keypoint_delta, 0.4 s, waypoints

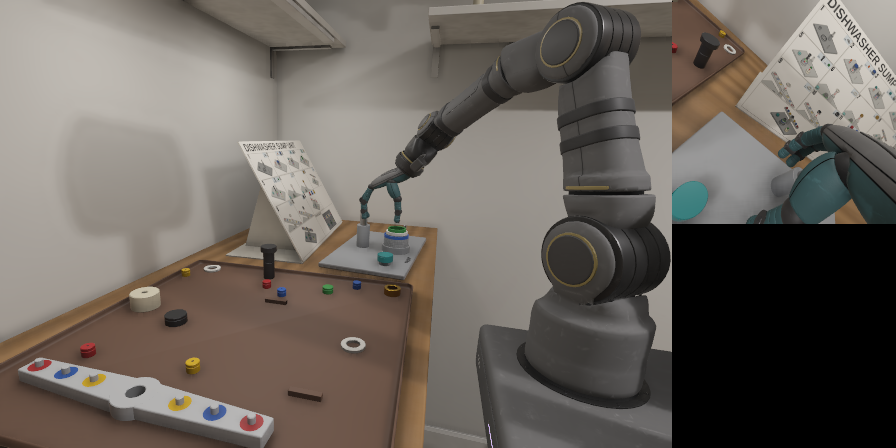R 106 173 823, 0 100 0, -87 0 49, 63, tips 13 1 105, 20 77 106, 6 77 105. Base. Camera 283, 1 23 97, 100 -3 0

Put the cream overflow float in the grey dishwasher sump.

R381493394510499509491500488t500500500i500501500m500501500 B500500500
